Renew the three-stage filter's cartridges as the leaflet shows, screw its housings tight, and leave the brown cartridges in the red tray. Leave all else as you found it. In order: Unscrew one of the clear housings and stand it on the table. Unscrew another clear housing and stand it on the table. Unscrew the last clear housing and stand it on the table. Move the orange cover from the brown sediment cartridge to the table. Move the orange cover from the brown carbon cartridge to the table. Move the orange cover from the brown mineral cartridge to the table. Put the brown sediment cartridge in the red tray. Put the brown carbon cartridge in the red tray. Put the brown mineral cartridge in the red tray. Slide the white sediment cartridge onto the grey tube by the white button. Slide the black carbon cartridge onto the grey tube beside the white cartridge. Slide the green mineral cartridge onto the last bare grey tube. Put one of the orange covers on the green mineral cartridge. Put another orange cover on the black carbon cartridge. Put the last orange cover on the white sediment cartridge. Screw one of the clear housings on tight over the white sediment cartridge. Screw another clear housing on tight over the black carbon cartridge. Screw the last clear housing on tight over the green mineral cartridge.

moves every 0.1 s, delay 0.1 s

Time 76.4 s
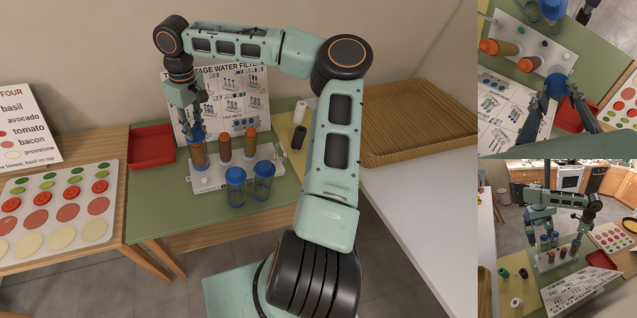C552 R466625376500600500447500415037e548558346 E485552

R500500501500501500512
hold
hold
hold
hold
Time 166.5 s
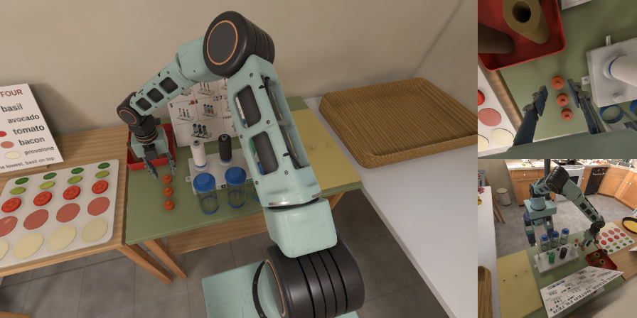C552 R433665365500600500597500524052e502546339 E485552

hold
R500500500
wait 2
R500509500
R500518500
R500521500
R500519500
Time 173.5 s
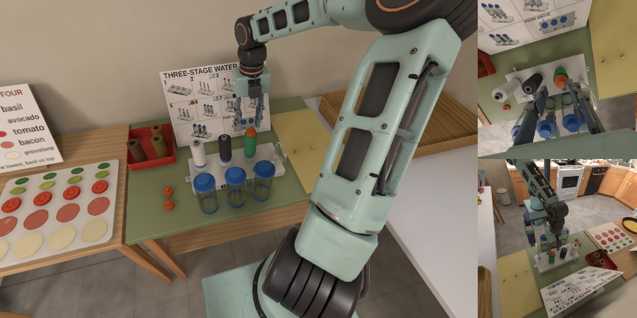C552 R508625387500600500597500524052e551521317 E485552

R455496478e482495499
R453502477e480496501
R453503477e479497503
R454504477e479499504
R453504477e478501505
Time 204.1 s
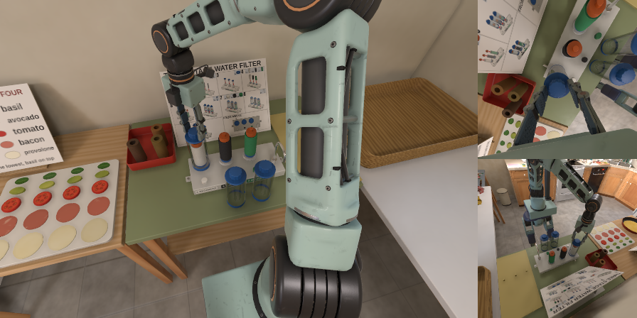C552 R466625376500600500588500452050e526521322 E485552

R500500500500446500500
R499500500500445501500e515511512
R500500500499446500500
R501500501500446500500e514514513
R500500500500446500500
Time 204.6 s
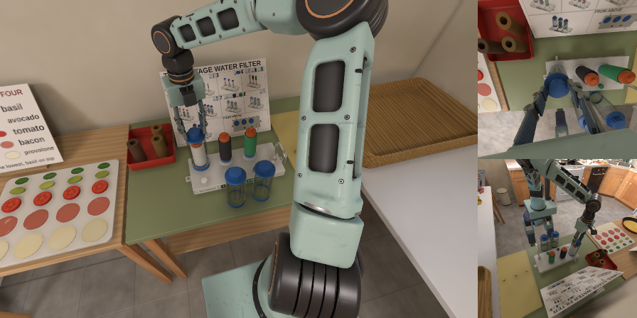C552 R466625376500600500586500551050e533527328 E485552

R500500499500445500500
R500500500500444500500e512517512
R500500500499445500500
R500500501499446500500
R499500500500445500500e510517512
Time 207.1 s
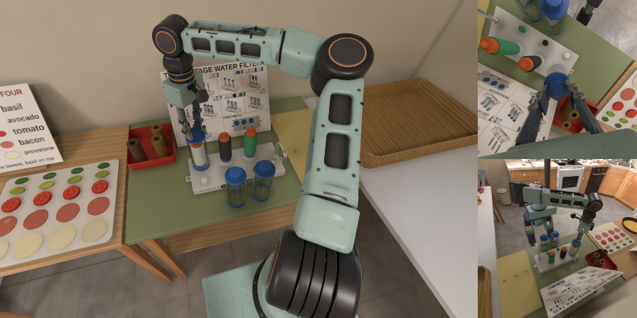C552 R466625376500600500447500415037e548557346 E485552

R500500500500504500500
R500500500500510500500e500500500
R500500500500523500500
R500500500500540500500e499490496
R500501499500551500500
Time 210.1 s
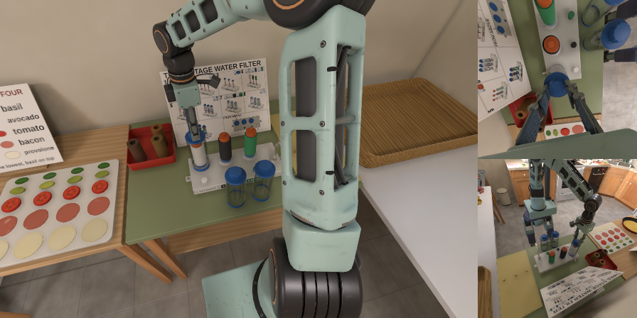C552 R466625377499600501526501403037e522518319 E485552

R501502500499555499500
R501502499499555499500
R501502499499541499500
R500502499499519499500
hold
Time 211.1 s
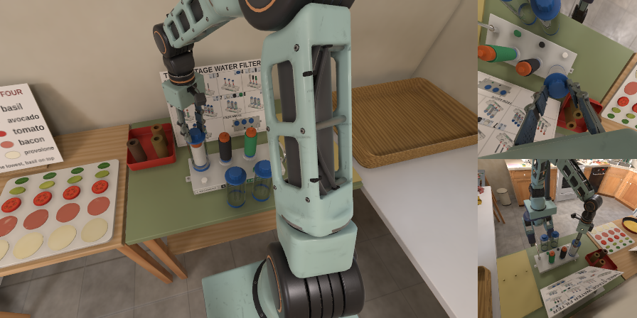C552 R466626376500600500440500420049e515516315 E485552

R500499500500499499500
R500500500500493500500
R500500500500484500500
R500500500500468500500
R499500500500453500500
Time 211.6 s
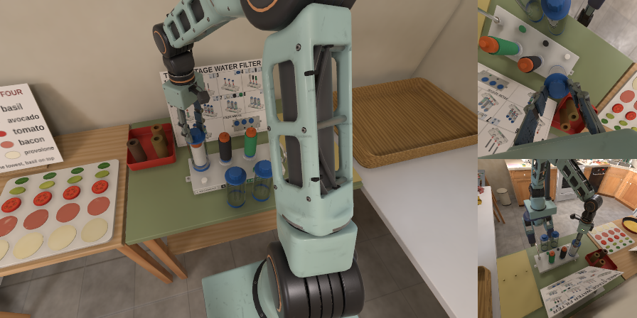C552 R466625376500600500455500411049e516516315 E485552

R500500500500447500500e513505509
R500500500500445500500
R501500500499445500500
R500500500499446500500
R499500501500446501500e515507510
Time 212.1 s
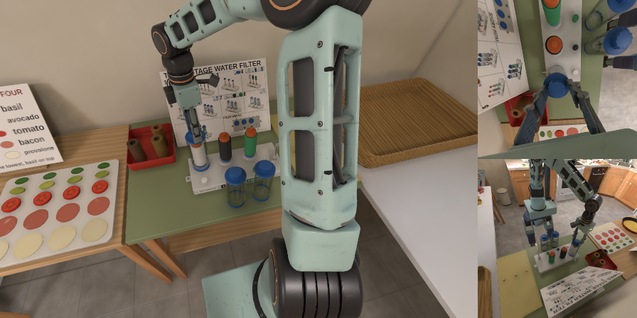C552 R466625376501600500552500414049e521519319 E485552

R500500500500445501500
R501500500499445500500
R500500500499445500500e514510512
R499500500500446500500
R500501500500445500500e515512511
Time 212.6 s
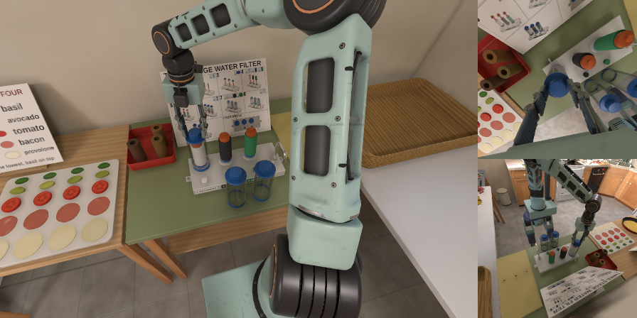C552 R466625376500600500600500502049e529523325 E485552

R500501499500446500500
R500500501500446500500
R500499500499446500500e513514513
R500500500499446500500
R500501501500446500500e513516512
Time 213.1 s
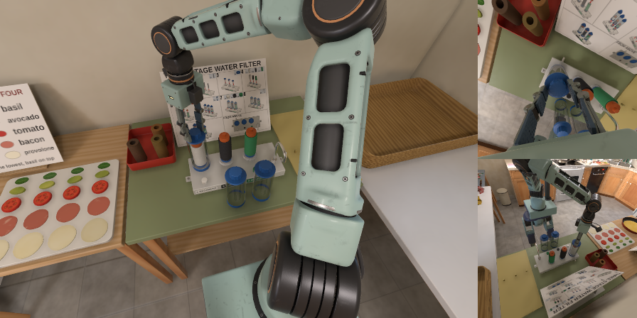C552 R466625376500600500548500588049e536530331 E485552

R500501499500446500500
R500500500500446500500
R500500500500446500500e510518511
R500500500500446500500
R500500500499445500500
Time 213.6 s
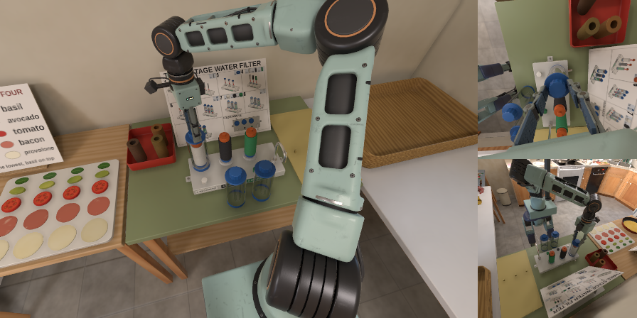C552 R466625376500600500449500586049e543538337 E485552

R500500500500445500500e507518510
R500501501500446500500
R500501500500445500500
R500500500500446500500e505517508
R500500500500446500500
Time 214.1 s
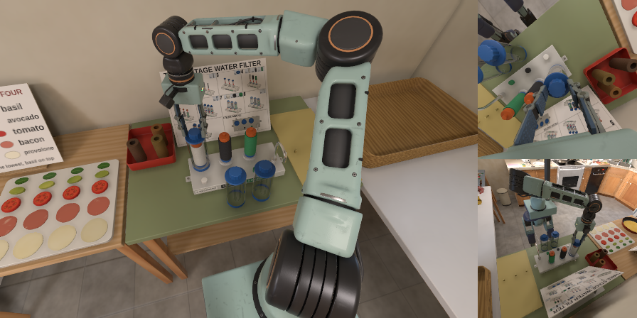C552 R466625376500600500400500499049e546547342 E485552

R500500500500446500500e504518508
R499500500500445500500
R500500500500449500500
R500500500500469500500
R500500500500489500500
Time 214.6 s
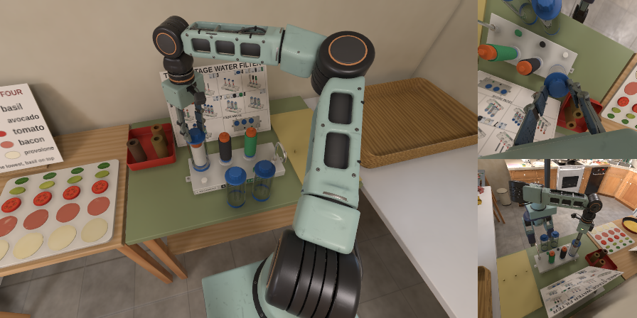C552 R466625376500600500444500417049e548556346 E485552

hold
R500500500500501500477
hold
R500500500500500500500
hold
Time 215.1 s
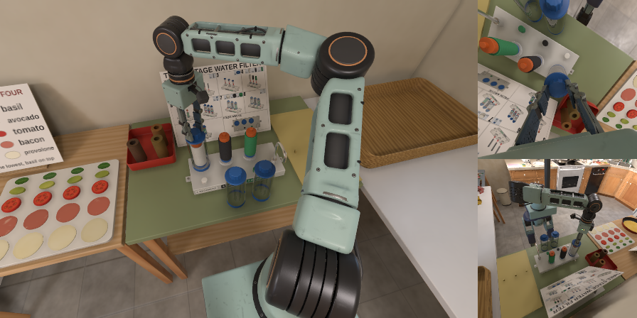C552 R466625376500600500447500415037e548557346 E485552

hold
hold
R500500500500501500500
R500500500500505500500e500502501
R500500500500512500500
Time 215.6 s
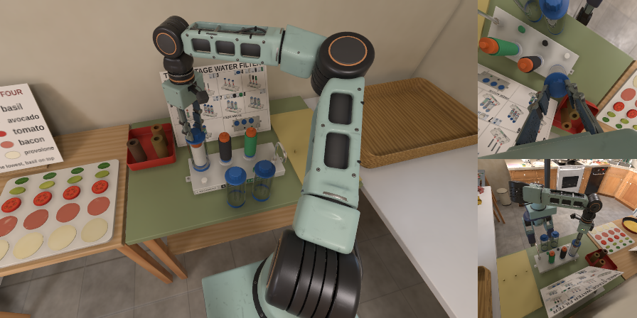C552 R466625376500600500446500416037e548557346 E485552

R500500500500529500500
R500501500500546500500e498488495
R500501500500554500500
R500501500500555500500e496484493
R500501500500554500500
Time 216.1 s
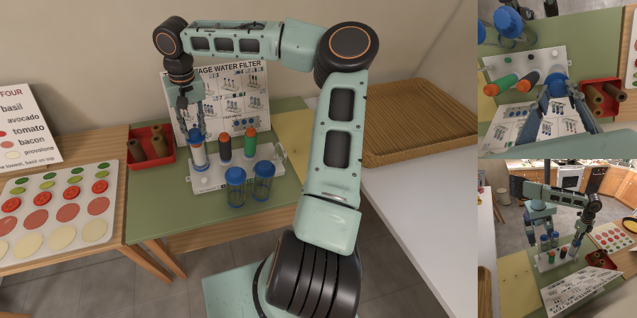C552 R466625376500600500404500474037e547552344 E485552

R500501500500554500500e495485493
R499501499500555500500
R499501499500555500500e493484492
R499501499500555500500
R499501500500555500500e492484491
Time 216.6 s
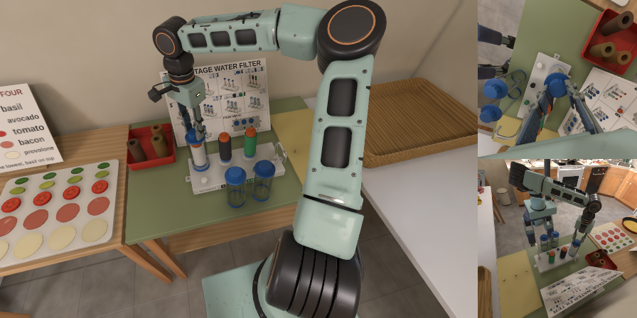C552 R466625376500600500428500569037e545543339 E485552

R499501500500555499500
R499501499500554499500e490484491
R499501499500555499500
R499501500500554500500
R499501500500555500500e488486489
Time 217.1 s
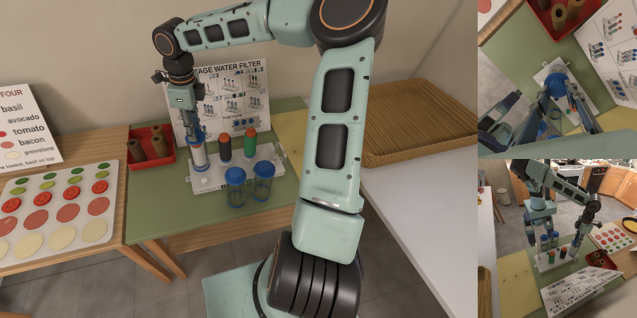C552 R466626376500600500524500597037e540534334 E485552

R499501500500555500500
R499501500500555500500
R499501500500554500500e487489490
R499502500500555499500
R499502500500554499500
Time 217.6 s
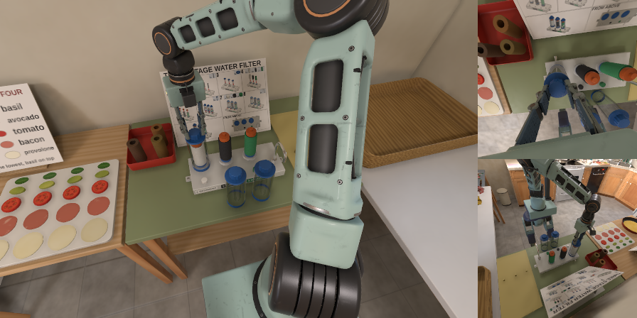C552 R466625376500600500596500529037e533526328 E485552

R500502500500555499500e487490491
R500502500500554499500
R500502500500555499500
R500502500500555499500e487494491
R500502500500555499500
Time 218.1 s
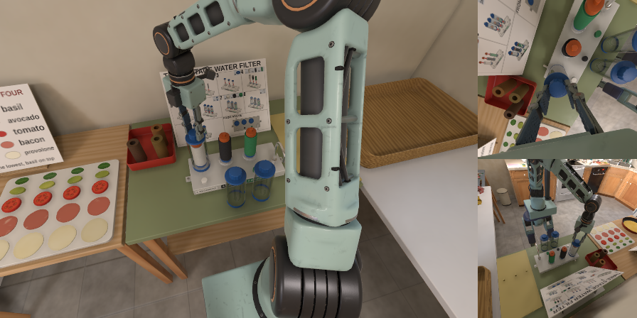C552 R466626377499600500573501431037e525520322 E485552

R500502500500554499500
R500502500500555499500
R500502499499555499500e488497494
R500502499499555499500
R500502499499551499500
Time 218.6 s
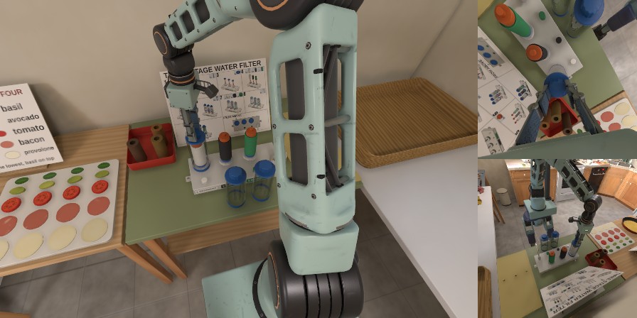C552 R466626377500600501487501401037e518517317 E485552

R500502499499534499500
R500502499499515499500
R501502499500506500500
hold
hold
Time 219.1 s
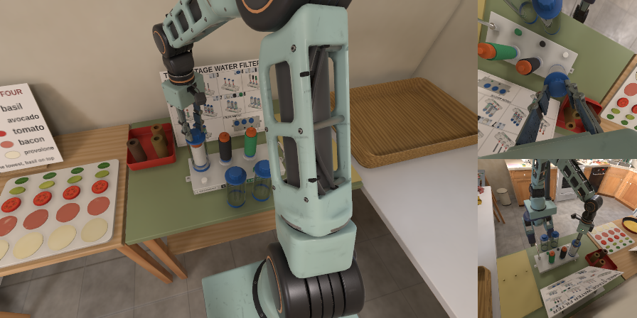C552 R466626377500600500441500419037e514516315 E485552

R501502499499502499517
hold
R500501499500501500500
hold
hold
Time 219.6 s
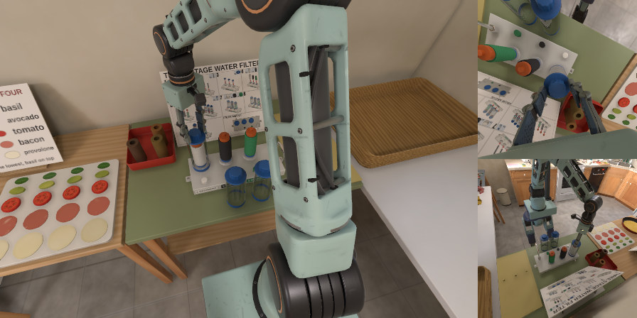C552 R466626376500600500440500420054e514516315 E485552

hold
R500493500500479500500
R500486500500457500500
R501484500500450500500
R502485499499450500500
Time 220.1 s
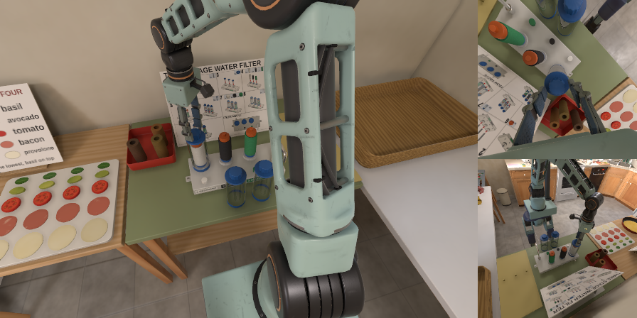C552 R466622376500600500477500403054e516516315 E485552

R503485497500449500500e515498500
R505486495500449500500
R508490493499450500500
R510493491499449500500
R511496490500450500500e518497495
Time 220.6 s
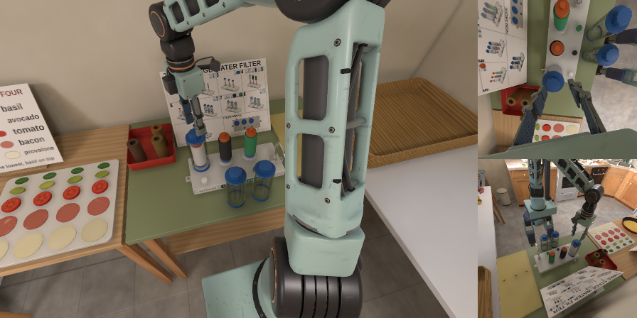C552 R469615374500600500567500425054e523514313 E485552

R512498488500449501500
R512500489499449500500
R511500489499450500500
R511500489499450500500e518501499
R512500489500450500500e520502500
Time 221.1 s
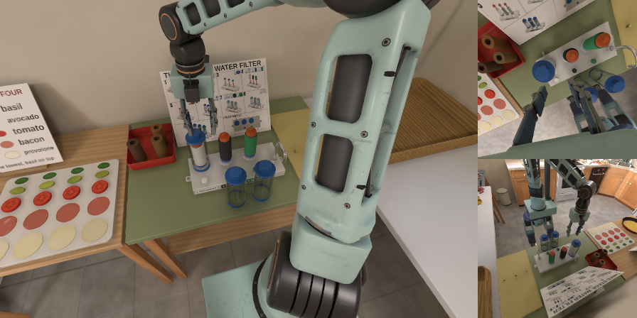C552 R474614368500600500600500504054e533513310 E485552

R512501490500450500500e520502500
R511501489499449500500e521504501
R511501489499450500500e522506502
R511502489500450500500e523508503
R512503489500450500500e525510505
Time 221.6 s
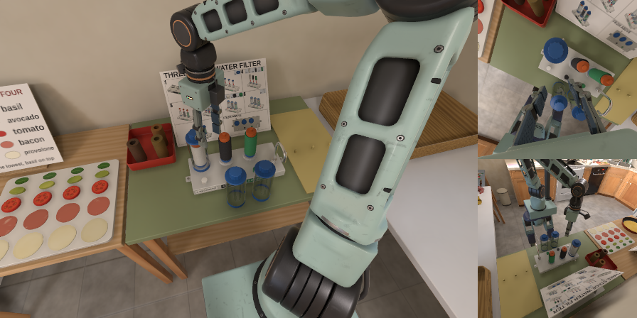C552 R481615361500600500546500589054e545514310 E485552

R511504489499450499500e526513507
R511504489499450499500e526516509
R511505489499449500500e528518509
R511505490500449500500e528520510
R511506490500449500500
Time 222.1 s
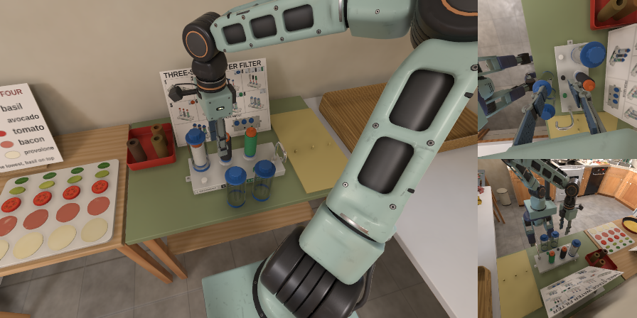C552 R487617356500600500462500592054e559521313 E485552

R511506490499450500500
R511506489499450500500
R510506490500451500500
R510506490500450500500e521528510
R511506490500450499500e520529511
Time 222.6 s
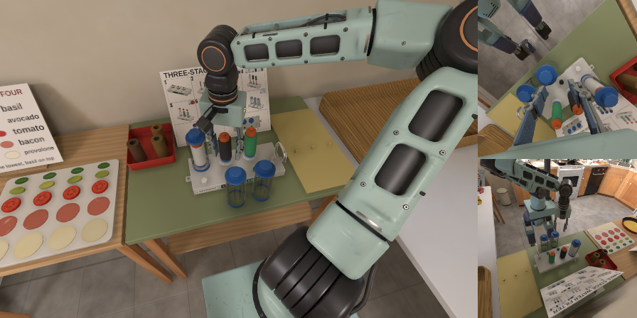C552 R493620350500600500401500511054e573534318 E485552

R511507490500449499500
R509509491500450500500
R508510492499454500500
R505508495499471500500
R502505498
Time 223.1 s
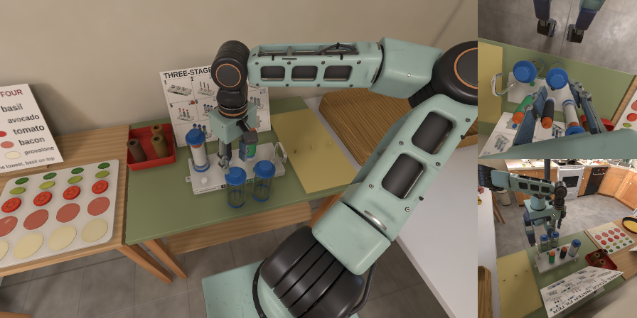C552 R498625344500600500429500429054e583550322 E485552

hold
hold
hold
R500501500
hold
hold
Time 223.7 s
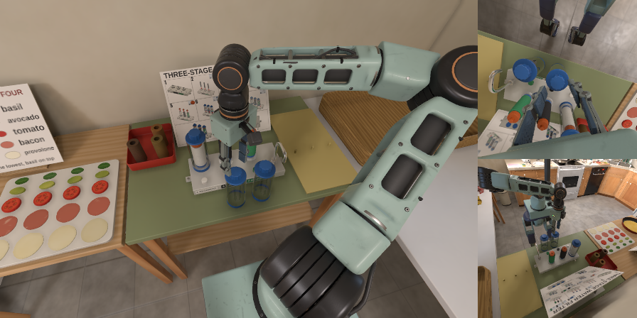C552 R499626344500600500432500427054e584552323 E485552

hold
R500509499
R500518498e500508504
R500521499e500510505
R500518500e500509505
R500511500
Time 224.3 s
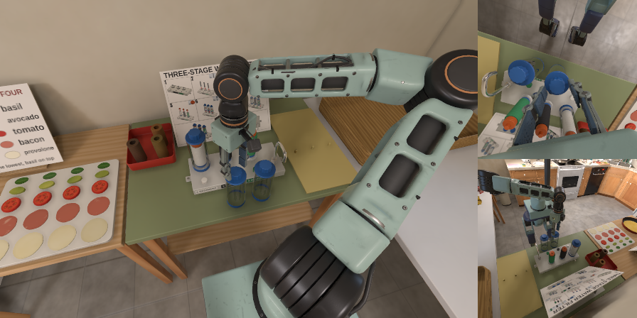C552 R499632344500600500432500427054e584554324 E485552

hold
hold
R500500500501500500472
hold
hold
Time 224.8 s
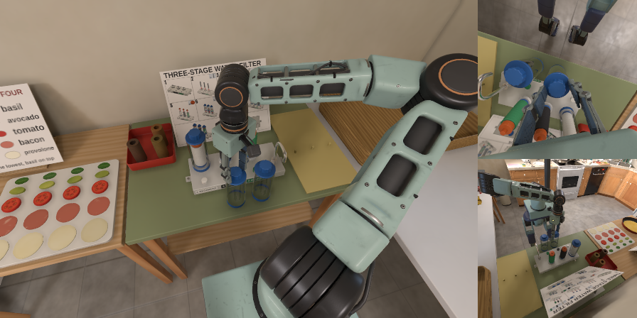C552 R499635344500600500432500427051e584556325 E485552

hold
hold
hold
hold
hold
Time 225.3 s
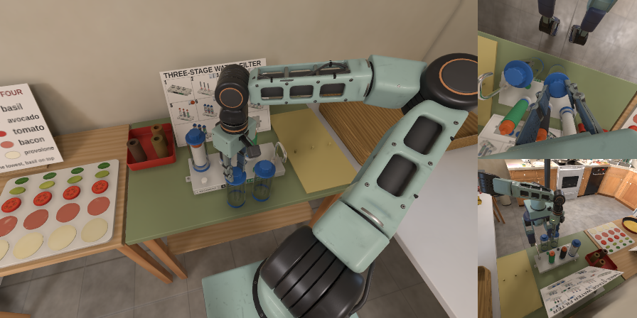C552 R499635344500600501432500427037e584556325 E485552

R500488500
R500476501
R499463505
R497455511
R495452519e488486501
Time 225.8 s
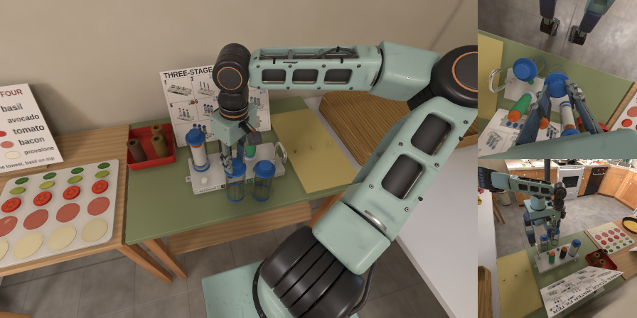C552 R498623345500600501432500427037e584552323 E485552

R494455524
R493455528
R492455528
R492456528
R492458529
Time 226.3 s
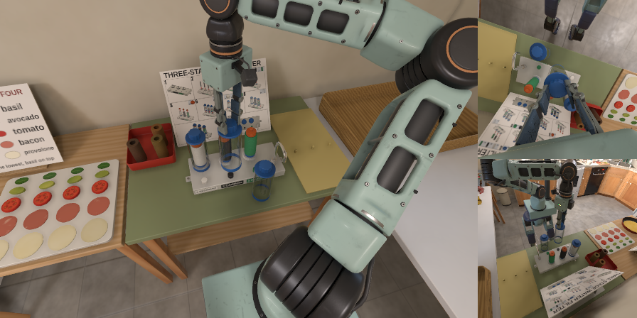C552 R495597359500600500432500427037e576544325 E485552

R491465535
R489476540e470497517
R489491540
R491504535
R495507521
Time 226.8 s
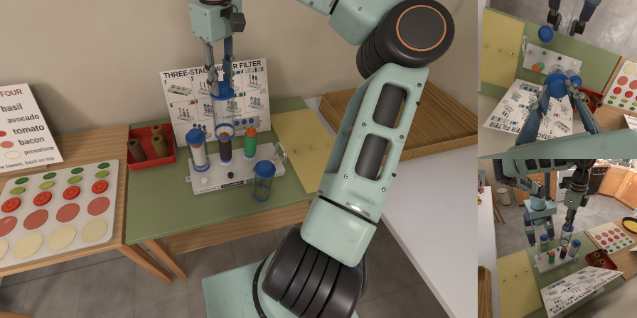C552 R490584379500600499432499427037e561540332 E485552

R498505508501500500500
R501503501
hold
hold
hold
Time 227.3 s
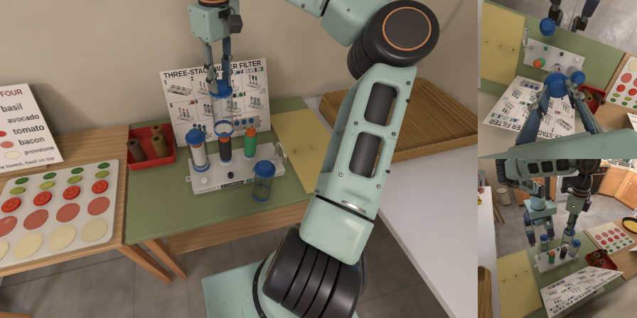C552 R489586383500600500432500427037e558542334 E485552

hold
R500512500
R500524500
R500533500e509515505
R500536500e509517506
R500539500e509517506
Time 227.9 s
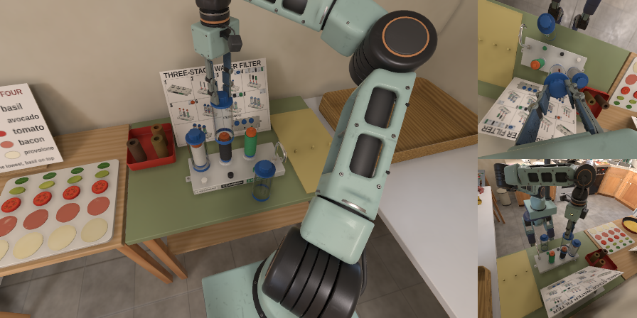C552 R489598383500600500432500427037e560545335 E485552

R500538500e508516506
R500538500e507516505
R500536500e506516505
R500529499
R500521500
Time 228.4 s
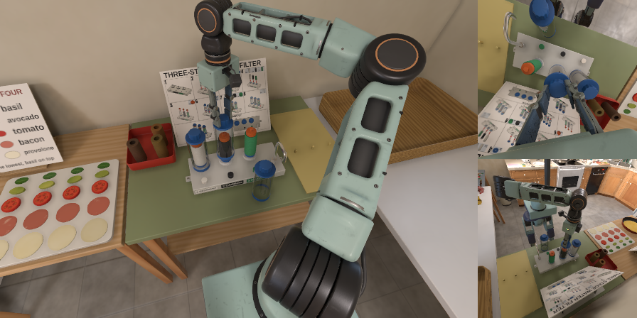C552 R489619383500600500432500427037e565554338 E485552

R500514500
R500509500
R500505499
hold
hold
